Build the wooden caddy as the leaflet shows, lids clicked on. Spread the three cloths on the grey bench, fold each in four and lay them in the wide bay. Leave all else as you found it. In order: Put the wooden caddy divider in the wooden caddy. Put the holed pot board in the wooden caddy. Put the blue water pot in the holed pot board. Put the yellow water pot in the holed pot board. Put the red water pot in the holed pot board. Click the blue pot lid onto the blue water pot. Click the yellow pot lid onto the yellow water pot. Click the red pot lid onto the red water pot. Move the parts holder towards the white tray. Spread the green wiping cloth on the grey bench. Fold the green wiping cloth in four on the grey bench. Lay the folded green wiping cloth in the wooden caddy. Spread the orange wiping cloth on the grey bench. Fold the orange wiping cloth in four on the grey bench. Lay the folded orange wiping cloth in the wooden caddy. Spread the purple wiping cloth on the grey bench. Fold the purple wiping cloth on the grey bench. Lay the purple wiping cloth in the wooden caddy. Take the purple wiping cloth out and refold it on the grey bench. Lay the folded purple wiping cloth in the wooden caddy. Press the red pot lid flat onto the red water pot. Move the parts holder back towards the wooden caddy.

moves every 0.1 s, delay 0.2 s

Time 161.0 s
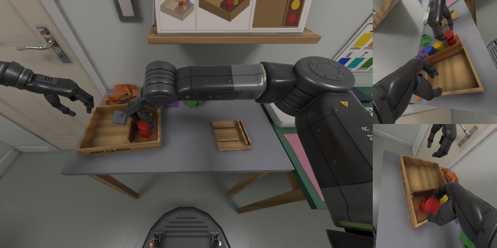C552 R461590323500600500419500559043t516517624i524575625m506575625r489543556l478542551e560542308 L405583332500600500409500459035t515478624i524429625m506428625r490460566l478461559e364551252 E500542

hold
hold
hold
Rt500521496
hold
hold
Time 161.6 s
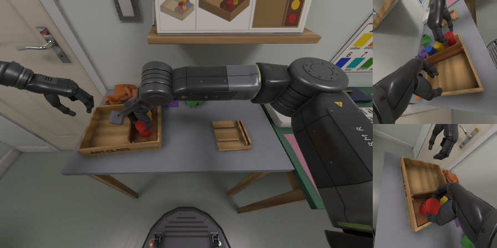C552 R459590323499600500419499558043t516517624i524575625m506575625r489543556l478542551e559542308 L405583332500600500409500459035t515478624i524429625m506428625r490460566l478461559e364551252 E500542

R501500499499500500500t502527493i498486497m500487496
R502501499497500501500t503529492
R502502499496500501500m500486496
R502501500i498485497
hold
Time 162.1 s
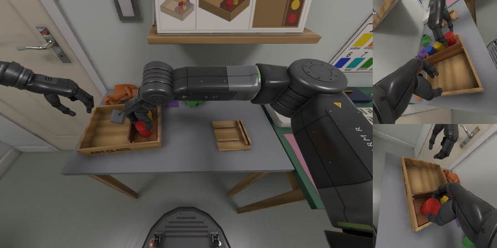C552 R459591323499600497419500558042t515518624i524575625m506575625r489543556l478542551e559543308 L405583332500600500409500459035t515478624i524429625m506428625r490460566l478461559e364551253 E500542

R501500499
R501501499
R501501499
R501501499
hold
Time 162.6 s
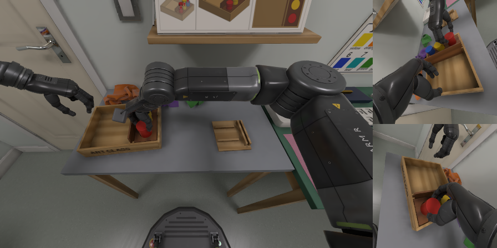C552 R459592323499600496419501558042t515518624i524575625m506575625r489543556l478542551e560544308 L405583332500600500409500459035t515478624i524429625m506428625r490460566l478461559e364551252 E500542

R501501499
hold
R501501499
hold
R501501499
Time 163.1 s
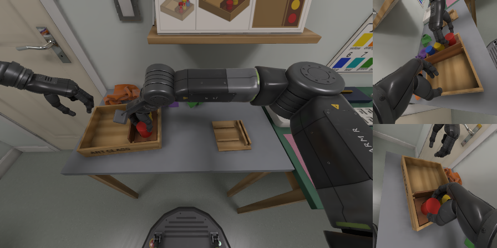C552 R460593323499600496419501558042t515518624i524575625m506575625r489543556l478542551e560544308 L405583332500600500409500459035t515478624i524429625m506428625r490460566l478461559e364551252 E500542

hold
R501501499
R501501499
R501501499
R501500499
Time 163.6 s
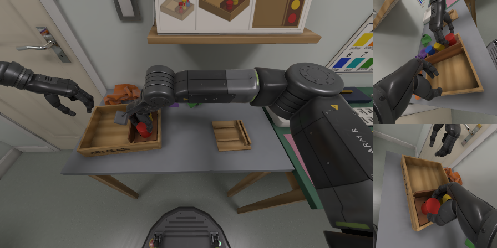C552 R460594323499600496419501558042t515518624i524575625m506575625r489543556l478542551e560545308 L405583332500600500409500459035t515478624i524429625m506428625r490460566l478461559e364551252 E500542

R501500499
R501501499
R501501499t501528493i499485497
R501502499
hold
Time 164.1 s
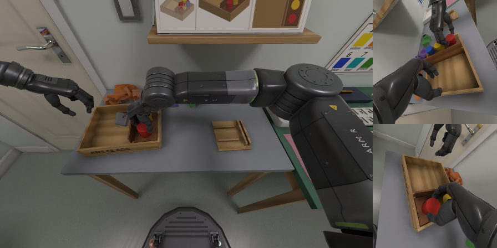C552 R459594323498600496419501558042t515518624i524575625m506575625r489543556l478542551e560545308 L405583332500600500409500459035t515478624i524429625m506428625r490460566l478461559e364551252 E500542

hold
R501499499
hold
hold
hold
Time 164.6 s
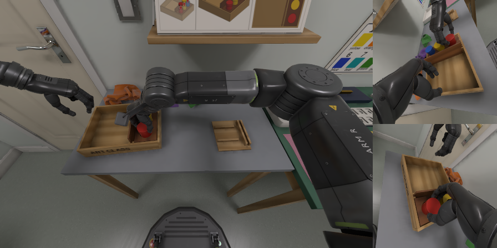C552 R459594323498600496419501558042t514518624i525574625m506575625r489543556l478542551e560545308 L405583332500600500409500459035t515478624i524429625m506428625r490460566l478461559e364551253 E500542

Rt503529493
hold
R501501499
R501504499
R501505499
R501506499
R501507499
R501508499t504529492i497486497
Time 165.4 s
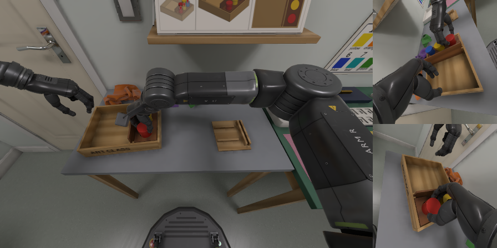C552 R459595324498600496419500558042t514518624i525574625m506575625r489543556l478542551e560546308 L405582332500600500409500459035t515478624i524429625m506428625r490460566l478461559e364551253 E500542

hold
R502508499
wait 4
R501501499
R501503499
R501501499
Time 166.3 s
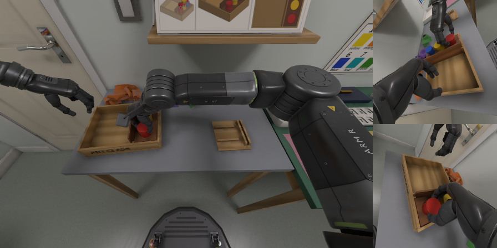C552 R459595324498600497419500558042t514517624i524574625m506574624r489543556l478542551e560546308 L405583333500600500409500459035t515478624i524429625m506428625r490460566l478461559e364551253 E500542

R502498498
R502495498
R501492499
R501489499
R501490499
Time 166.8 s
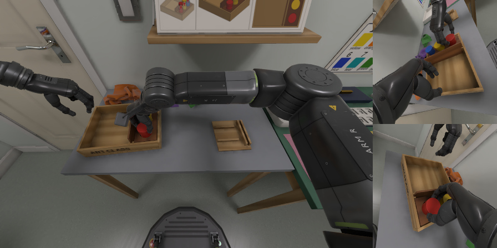C552 R459594323498600496419501558042t515517624i524574625m506574625r489543556l478542551e560545308 L405583332500600500409500459035t515478624i524429625m506428625r490460566l478461559e364551253 E500542

R501492499
R501494499
R501496499
hold
hold
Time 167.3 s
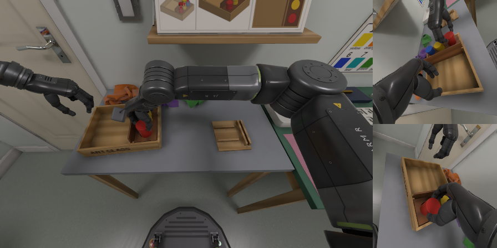C552 R459590323498600496419501558042t515518624i524574625m506575625r489543556l478542551e560543308 L405582332500600500409500459035t515478624i524429625m506428625r490460566l478461559e364551252 E500542

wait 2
R501500499
R501502499
R501504499
R501504499
R501503499
R501503499
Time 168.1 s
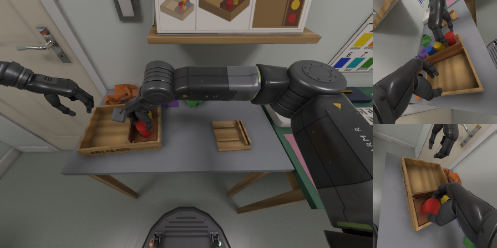C552 R459591323499600496419501558042t515518624i524574625m506575625r489543556l478542551e560544308 L405583332500600500409500459035t515478624i524429625m506428625r490460566l478461559e364551252 E500542

R501504499
R501503499
R501502499
R501502499
R501502499
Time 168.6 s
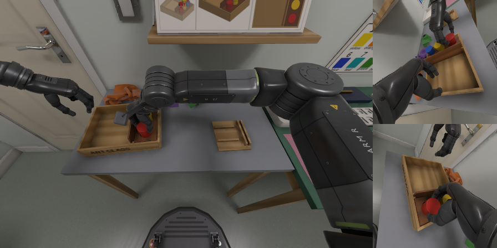C552 R460594323499600496419501558042t515518624i524574625m506575625r489543556l478542551e560545308 L405583332500600500409500459035t515478624i524429625m506428625r490460566l478461559e364551252 E500542

R501501499
hold
R501501499
hold
R501499499
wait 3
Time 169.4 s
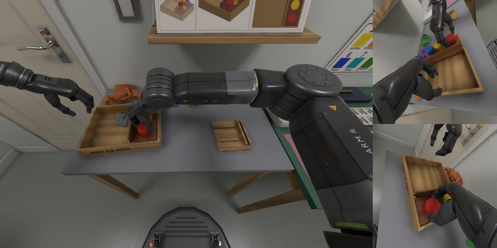C552 R459595323498600496419501558042t515517624i524574625m506574625r489543556l478542551e560545308 L405583332500600500409500459035t515478624i524429625m506428625r490460566l478461559e364551253 E500542

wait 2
Rt502524495i499489498m500490497
Rt501509499i500496499m500496499
Rt500499500i500501500m500501500
Rt500499500m500501500
Rt500499500i499502500m500502500
Rt500499500i500502500m500502500
Rt500496500i500505500m500504500r500500501l500500501
Rt500497500r500499502l500499504
Ri500502500r500498506l501497504
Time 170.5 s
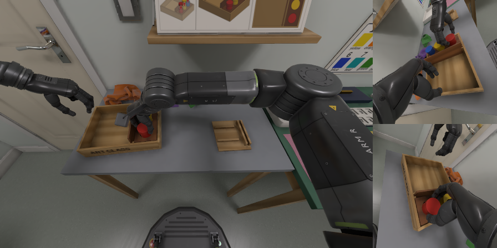C552 R460595323499600496419501558048t515514624i524578625m506578625r489543556l478542551e560545308 L405583332500600500409500459035t515478624i524429625m506428625r490460566l478461559e364551252 E500542

Rt500501500r500499504l501499504
Rt500501500l500500503
Rr500500502l500500503
hold
Rr500500502l501500502
Rr500500502
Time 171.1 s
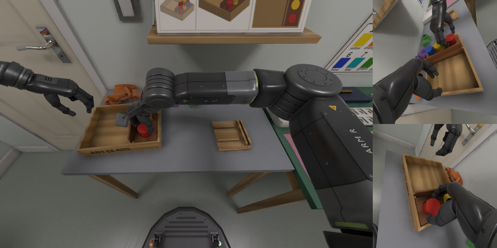C552 R459595323499600496419501558053t515513624i524581625m506580625r490541562l478539557e560545308 L405583332500600500409500459035t515478624i524429625m506428625r490460566l478461559e364551252 E500542

Rr500500502l501500501
hold
Rr500499501
hold
R501498500
R501491500
R502483499
R510481498501502500500
R520483498503504499500
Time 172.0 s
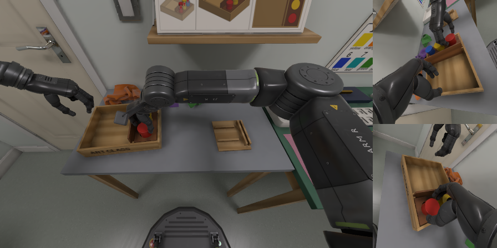C552 R460593323499600496419501558053t515513624i524581625m506580625r490540566l479539559e560545308 L405583332500600500409500459035t515478624i524429625m506428625r490460566l478461559e364551252 E500542

R529489499503506499500
R533495499502507499500
R534499500501508499500
R533499500500509500500
R533499501500510500500
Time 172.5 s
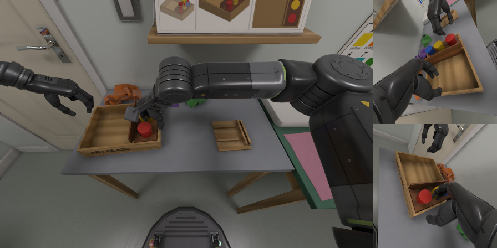C552 R470587323499600500423500564053t515513624i524581625m506580625r490540566l479539559e569540306 L405583332500600500409500459035t515478624i524429625m506428625r490460566l478461559e364551253 E500542

R533500502500510500500
R534500503500509500500
R534500503500509499500
R534500503499509499500
R534501504500510500500
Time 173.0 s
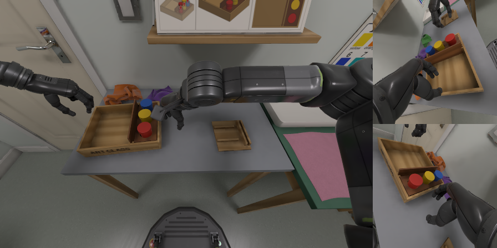C552 R487587324499600500435499576053t515513624i524581625m506580625r490540566l479539559e583540302 L405583332500600500409500459035t515478624i524429625m506428625r490460566l478461559e364551252 E500542

R534502505500510500500
R534502506500509500500
R534502506500509500500
R535503507500509500500
R535504508500510499500
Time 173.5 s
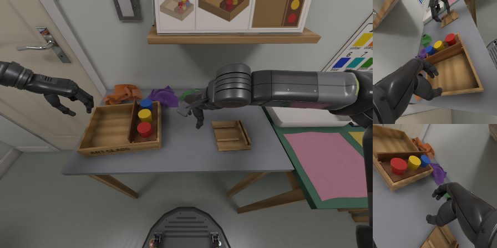C552 R504588327499600500449500586053t515513624i524581625m506580625r490540566l479539559e596541296 L405583332500600500409500459035t515478624i524429625m506428625r490460566l478461559e364551252 E500542

R534504508500509499500e519500485
R528504506500508500500
R520502504500505500500
R511501502500503500500
hold
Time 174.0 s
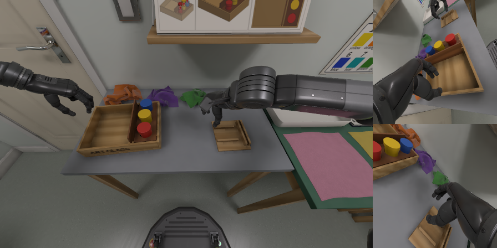C552 R521591331499600500465500594053t515513624i524581625m506580625r490540566l479539559e607542288 L405583332500600500409500459035t515478624i524429625m506428625r490460566l478461559e364551253 E500542

hold
hold
R501499499
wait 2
R509500498500502500500t500495500i500505500m500505500
R518502497500504500500t500490500i500511500m500511500
R527505496500507500500t500485500i500515500m500515500
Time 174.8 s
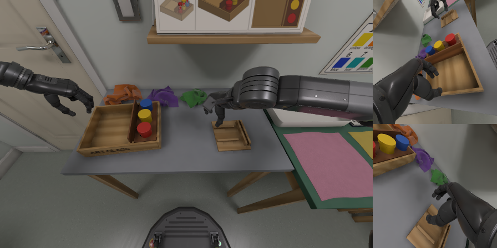C552 R523591332500600500466500594053t515513624i524581625m506580625r490540566l479539559e609543286 L405583332500600500409500459035t515478624i524429625m506428625r490460566l478461559e364551253 E500542

R531508496500509500500t500484500i500515500m500515500
R531511496500510500500m500510500
R528514496500509500500
R524517497499509500500
R521519497500509499500
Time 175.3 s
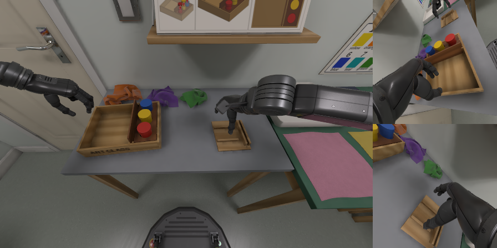C552 R536595330500600500478500598093t515493624i524601625m506600625r490540566l479539559e616546279 L405583332500600500409500459035t515478624i524429625m506428625r490460566l478461559e364551253 E500542

R517523498500508499500
R514526498500507500500
R509522499
R504516498
R501508499
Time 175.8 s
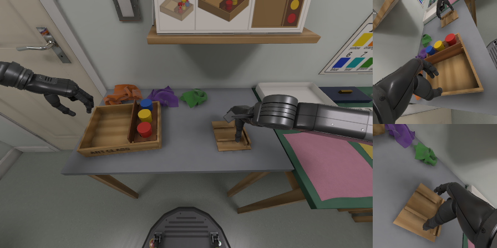C552 R546606329500600500493500600094t515492624i524601625m506601625r490540566l479539559e621551273 L405583333500600500409500459035t515478624i524429625m506428625r490460566l478461559e364551253 E500542

hold
hold
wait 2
R500501499
R500502500e500498501
R500503500501501500500
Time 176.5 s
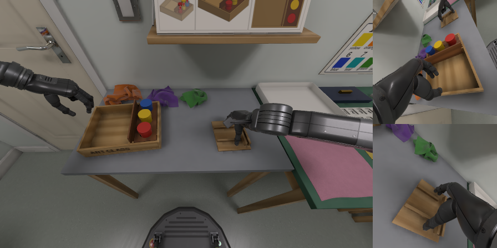C552 R546611329500600500494500600094t515492624i524601625m506601625r490540566l479539559e621553273 L405583332500600500409500459035t515478624i524429625m506428625r490460566l478461559e364551253 E500542

hold
hold
R501499499
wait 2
Rt500505500i499494500m500495500
hold
Rt500504500i500495500m500495500
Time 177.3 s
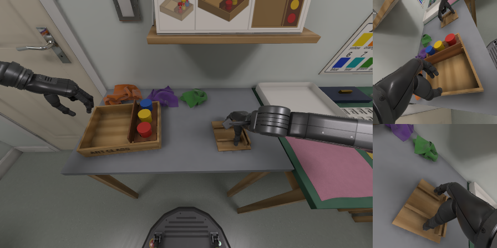C552 R546612329500600500495500600094t515492624i524601625m506601625r490540566l479539559e621553273 L405583332500600500409500459035t515478624i524429625m506428625r490460566l478461559e364551253 E500542

Rt500504500i500495500m500495500
Rt500505500i500495500m500495500
Ri500495500m500495500
Rt500504500i500495500m500495500
Rt500504500i500495500m500495500
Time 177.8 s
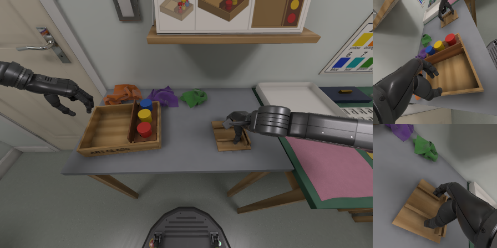C552 R546612329500600500495500600077t515500625i523591625m506593625r490540566l479539559e621553273 L405583332500600500409500459035t515478624i524429625m506428625r490460566l478461559e364551253 E500542

Rt500499500i500501500m500495500
Rt500504500i500498500m500499500
Rt500513500i500494500m500496499r500500498l500500498
Rt501522500i499490500m500492499r500500497
Rt501521500i499490500m500490499l501500497
Rt501522499i499488500m500489499r500500497
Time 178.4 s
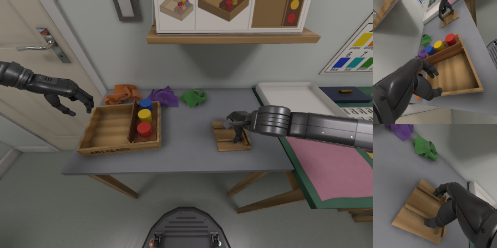C552 R546612329500600500495500600070t515503624i524588625m506588625r490540565l479539559e621553273 L405583332500600500409500459035t515478624i524429625m506428625r490460566l478461559e364551253 E500542

Rr500500497l501501498
Rl500501498
Rr500501497l500500498
R501498499l500500498
R501496499
R500494499r500501498l500501498
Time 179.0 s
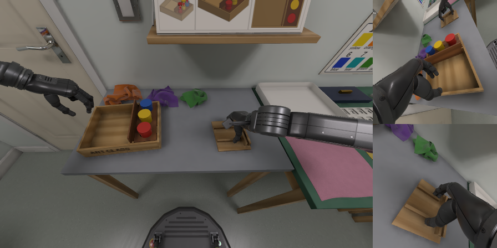C552 R546612329500600500495500600069t515504625i524588625m506588625r490540560l479540554e621553273 L405583332500600500409500459035t515478624i524429625m506428625r490460566l478461559e364551253 E500542

R500493499
R500492499
R501492499r500501499l500501499
R501494499
hold
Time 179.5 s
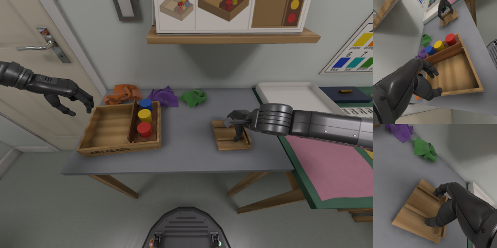C552 R546609329500600500495500600069t515504625i524588625m506588625r490542557l478541552e621552273 L405583332500600500409500459035t515478624i524429625m506428625r490460566l478461559e364551253 E500542

hold
hold
R505498506
R510497514
R515497522
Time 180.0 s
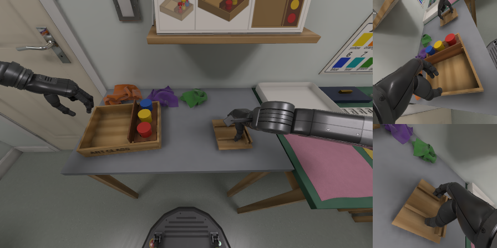C552 R546608329500600500495500600069t515504625i524588625m506588625r490542556l478542551e621552273 L405583332500600500409500459035t515478624i524429625m506428625r490460566l478461559e364551253 E500542

R517497527500501500500
R519497530
R518497530
R518497531
R518497531500501500500
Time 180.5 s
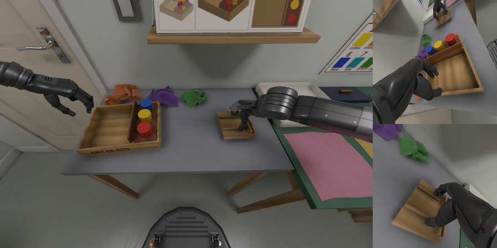C552 R554608342500600500496500600069t515504625i524588625m506588625r490542556l478542551e621551273 L405583332500600500409500459035t515478624i524429625m506428625r490460566l478461559e364551253 E500542

R518498531e494496508
R517498530
R518498531501501500500
R519499532
R519500533
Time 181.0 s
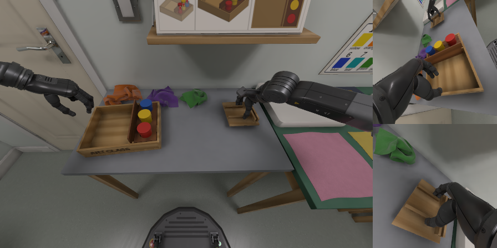C552 R564607359500600499497501600069t515504625i524588625m506588625r490542556l478542551e619550276 L405583332500600500409500459035t515478624i524429625m506428625r490460566l478461559e364551252 E500542

R519499533501501500500
R518500533
R516500532501501500500
R513501531
R511502529500501500500
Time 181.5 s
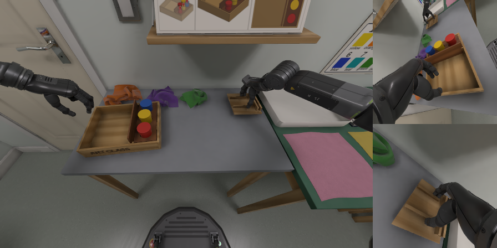C552 R573608376500600500498500600069t515504625i524588625m506588625r490542556l478542551e613552282 L405583332500600500409500459035t515478624i524429625m506428625r490460566l478461559e364551252 E500542

R507503522
R503504514501501499500
R501502506
hold
hold
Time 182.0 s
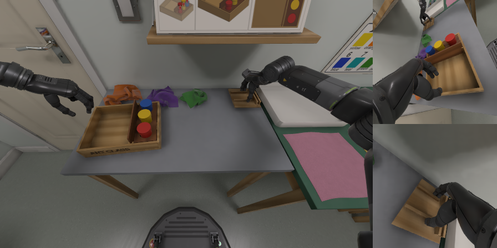C552 R577610387500600499499501600069t515504625i524588625m506588625r490542556l478542551e605554290 L405583332500600500409500459035t515478624i524429625m506428625r490460566l478461559e364551252 E500542

hold
R500500499
R500501499
R500502499
R501501499
R501501499
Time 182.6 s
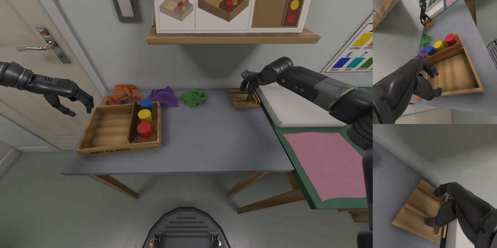C552 R577611388501600500499500600069t515504625i524588625m506588625r490542556l478542551e605554290 L405583332500600500409500459035t515478624i524429625m506428625r490460566l478461559e364551252 E500542

hold
R500500499
R500501499
R500499499
hold
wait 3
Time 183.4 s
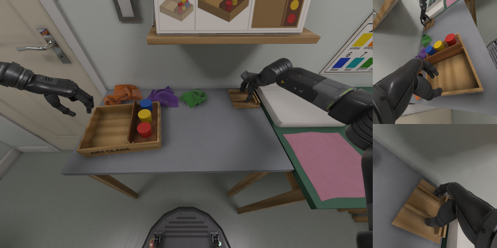C552 R577612388501600500499500600069t515504625i523588625m506588625r490542556l478542551e604555290 L405583332500600500409500459035t515478624i524429625m506428625r490460566l478461559e364551252 E500542

hold
Rt501521499i500489500r500501499
Rt500510500i500495500m500495500
Rt500499500i499500500m500500501r500499500
Ri500501500m500501500r500499501
Rt500499500i500502500m500502500
Rt500499500i500502500m500502499
Rt500497500i500503500m500503500
R501499499t500493500i500508500m500508500r500499504l500499501
Rl501498505
Rt500497500r500497504l501499504
Rr500499505l501498504
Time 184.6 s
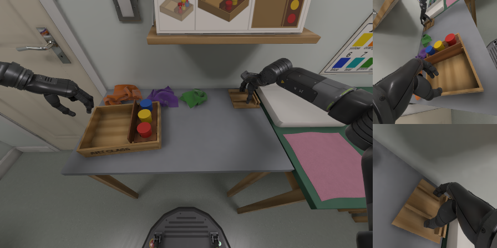C552 R577612388501600500499500600085t515496625i524596625m506596626r490541559l478541552e604555290 L405583332500600500409500459035t515478624i524429625m506428625r490460566l478461559e364551252 E500542

Rl501498503
Rr500501503
Rl500500502
Rr500500501
hold
Rl500501501
hold
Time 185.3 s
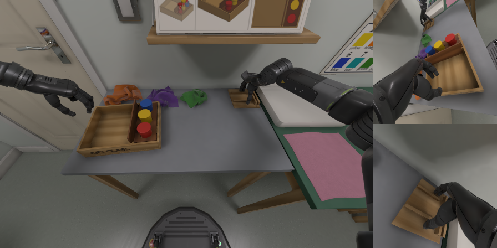C552 R577612388501600500499500600088t515495624i524598625m506598625r491540565l479539559e605555290 L405583332500600500409500459035t515478624i524429625m506428625r490460566l478461559e364551252 E500542

hold
R500492499
R500486499
R501482499
R501484499
R501488499
R500495499
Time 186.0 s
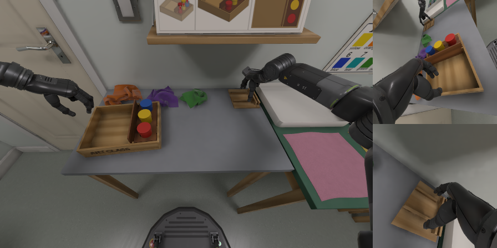C552 R577607388501600500499500600088t515495624i524598625m506598625r491540565l479539559e605553290 L405583332500600500409500459035t515478624i524429625m506428625r490460566l478461559e364551252 E500542

hold
hold
hold
R495498493t500502500i500497500m500498500
R490497486500501501500t500508500i500492500m500492500
R484496479t500511500i500488500m500488500
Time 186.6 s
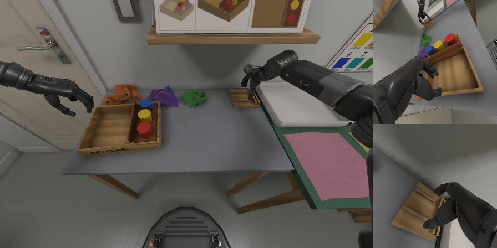C552 R577605388501600500499500600088t515495624i524598625m506598625r491540565l479539559e605552290 L405583332500600500409500459035t515478624i524429625m506428625r490460566l478461559e364551252 E500542

R479496475500502500500t500511500i500488500m500488500
R475497474500502500500t500510500i500488500m500488500
R474497476t500510500i500488500m500488500
R474497479500501501500t500510500i500488500m500488500
R473497481500502501500t500510500i500495500m500493500
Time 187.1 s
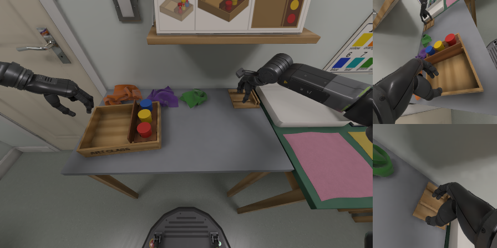C552 R568604379500600500502500600058t515509625i524582625m506583625r491540565l479539559e609550286 L405583332500600500409500459035t515478624i524429625m506428625r490460566l478461559e364551252 E500542

R472498483t500510500i500495500m500495500
R471499485499501500500t501502499i500496499m500497499
R470499486499501500500t501513497i499489498m500490497r500501498l500500498
R468499487500502500500t500501500i501500500m500499500r500500501l500499500
R467499488t501511498i500497499m500497499r500500499l500500499
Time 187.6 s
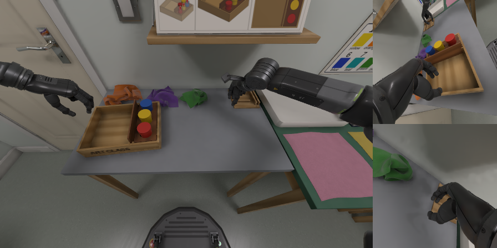C552 R552603369500600500505500600031t515523624i523568625m506569625r491540565l479539559e608550287 L405583332500600500409500459035t515478624i524429625m506428625r490460566l478461559e364551252 E500542

R466499489500501500500t500497501i500504501m500503501r500500501l500500501
R466499490499501500500m500502501
R467499492500502500500i500503501e479496514
R467499495
R468499498500501500500
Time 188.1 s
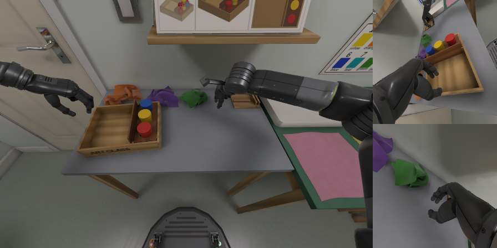C552 R534603364500600500508500600026t515527624i523568625m506568625r491540565l478539559e600549294 L405583332500600500409500459035t515478624i524429625m506428625r490460566l478461559e364551252 E500542

R467501502
R467502506
R468503510
R470504514
R473507517
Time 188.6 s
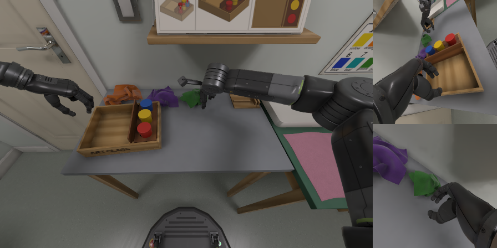C552 R518604364500600500509500600028t515526624i523568625m506568625r491540566l478539559e587549301 L405583332500600500409500459035t515478624i524429625m506428625r490460566l478461559e364551252 E500542

R477509517
R485509514
R491508510
R497505505
hold
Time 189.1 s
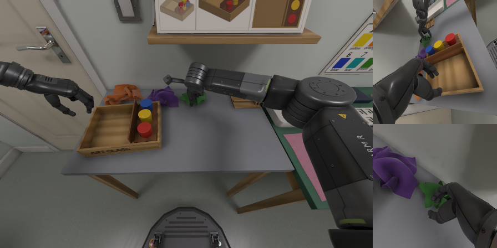C552 R505609373500600499509501600028t515526624i523568625m506568625r491540566l478539559e572552306 L405583332500600500409500459035t515478624i524429625m506428625r490460566l478461559e364551252 E500542

hold
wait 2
R501500500
R501501500
R500503500
R500504500
